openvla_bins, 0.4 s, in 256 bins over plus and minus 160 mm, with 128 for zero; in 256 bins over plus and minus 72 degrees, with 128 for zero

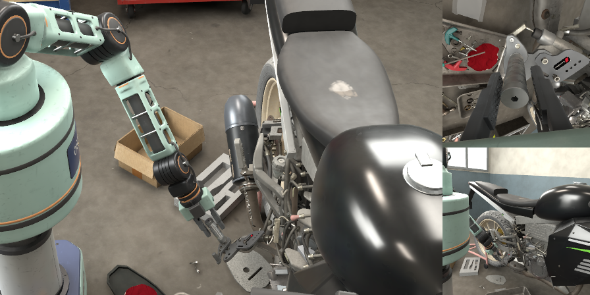R -12 232 1877, 51 76 40, 86 -49 -16, 34. Camera 1771, 4 -75 -66

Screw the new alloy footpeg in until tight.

128 128 128 91 72 99 67
